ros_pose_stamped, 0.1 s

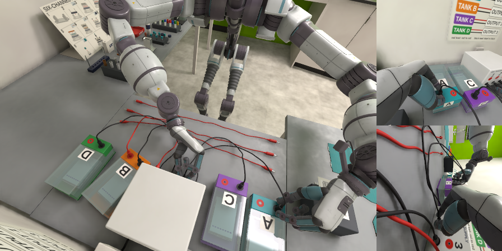R 936 30 36, 82 5 -57, 1 100 9, 0, tips 21 44 152, 25 72 153, 9 54 90. L 951 341 93, -1 -58 -82, -100 1 1, 5, tips 22 -39 153, 24 -77 155, 9 -54 92. Base. Camera 1173 101 632, -60 -17 -78, -33 94 4
right_pose: {position: {x: 0.9355, y: 0.0302, z: 0.0357}, orientation: {x: 0.023, y: 0.887, z: 0.038, w: 0.460}}
right_gripper: {position: 0.0000}
right_thumb: {thumb_x: 0.0215, thumb_y: 0.0437, thumb_z: 0.1516}
right_index: {index_x: 0.0249, index_y: 0.0718, index_z: 0.1532}
right_middle: {middle_x: 0.0090, middle_y: 0.0544, middle_z: 0.0899}
left_pose: {position: {x: 0.9509, y: 0.3405, z: 0.0926}, orientation: {x: 0.673, y: -0.675, z: 0.211, w: 0.217}}
left_gripper: {position: 0.0055}
left_thumb: {thumb_x: 0.0215, thumb_y: -0.0395, thumb_z: 0.1534}
left_index: {index_x: 0.0236, index_y: -0.0766, index_z: 0.1549}
left_middle: {middle_x: 0.0089, middle_y: -0.0541, middle_z: 0.0924}
base: {forward: 0.0000, left: 0.0000, turn_left: 0.000}

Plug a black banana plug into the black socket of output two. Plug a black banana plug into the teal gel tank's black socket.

right_pose: {position: {x: 0.9328, y: 0.0306, z: 0.0359}, orientation: {x: 0.023, y: 0.887, z: 0.037, w: 0.460}}
right_thumb: {thumb_x: 0.0214, thumb_y: 0.0542, thumb_z: 0.1490}
right_index: {index_x: 0.0259, index_y: 0.0604, index_z: 0.1496}
right_middle: {middle_x: 0.0090, middle_y: 0.0542, middle_z: 0.0852}
left_thumb: {thumb_x: 0.0215, thumb_y: -0.0396, thumb_z: 0.1534}
left_index: {index_x: 0.0232, index_y: -0.0763, index_z: 0.1552}
left_middle: {middle_x: 0.0089, middle_y: -0.0540, middle_z: 0.0923}
base: {forward: -0.0001, left: 0.0000, turn_left: 0.000}
